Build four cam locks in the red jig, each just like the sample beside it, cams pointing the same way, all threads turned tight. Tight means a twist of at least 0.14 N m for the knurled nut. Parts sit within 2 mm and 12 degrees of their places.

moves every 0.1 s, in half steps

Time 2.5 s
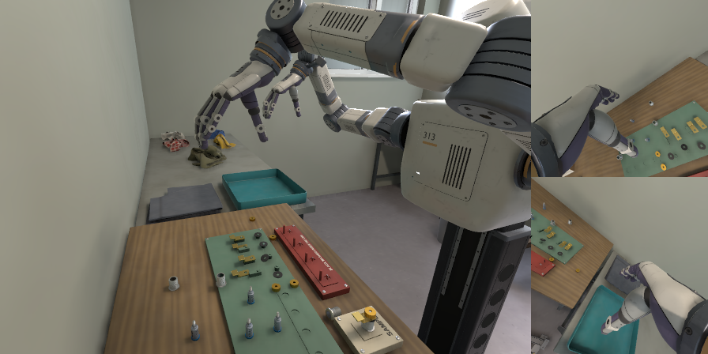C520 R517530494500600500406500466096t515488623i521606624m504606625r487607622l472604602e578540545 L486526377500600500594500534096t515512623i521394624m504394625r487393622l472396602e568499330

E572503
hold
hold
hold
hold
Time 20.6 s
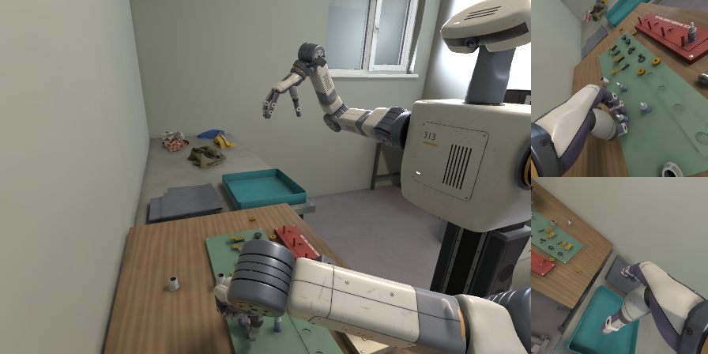C520 R517530494500600500406500466096t515488623i521606624m504606625r487607622l472604602e578540545 L494604342500600500534500406015t515468625i524438625m506438626r490459566l479461559e578568308

Lt500494500i500505500m500506500
Lt500495500i500505500m500505500
Lt500495500i500506500m500506500
Lt500498500i500506500m500506500
Lt500496499i500502499m500502499
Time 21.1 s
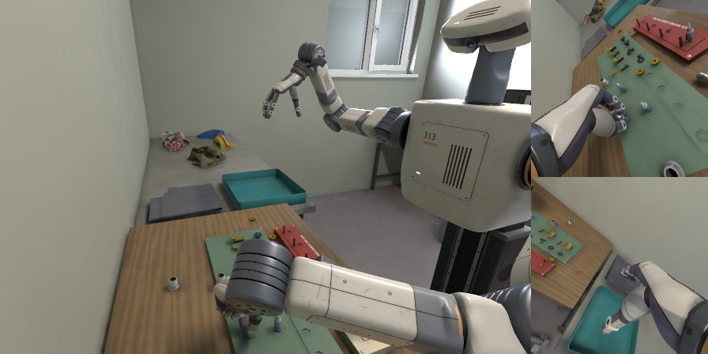C520 R517530494500600500406500466096t515488623i521606624m504606625r487607622l472604602e578540545 L494604342500600500533500406006t515465625i524444626m506444627r490459566l479461559e578567308

L500502500r500500499l500500499
L500500500r500500498l500500498
L500492500
L500478500r500500498l500500498
L501454502
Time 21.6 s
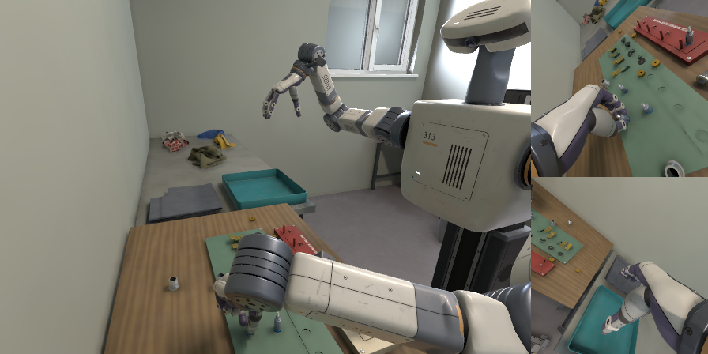C520 R517530494500600500406500466096t515488623i521606624m504606625r487607622l472604602e578540545 L494601342500600500533500406006t515464625i524442625m506443626r490459563l478461557e578567308

L507436512500502500500
L519440543498506499500e496478493
L535460576498510499500
L544480595500514500500
L548492603502516499500
